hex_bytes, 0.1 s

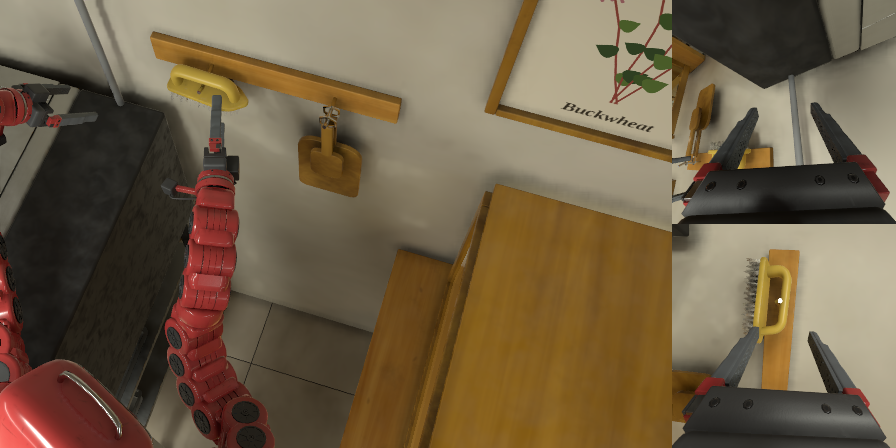R -189 1311 790, -4 10 99, 4 -99 10, 72. L -486 1408 874, 50 71 50, -70 0 71, 77. Camera 2834, 2 92 40, 100 -2 0

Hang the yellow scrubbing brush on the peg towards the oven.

7DB7F27767FE80A7F00007FF800801800800800083
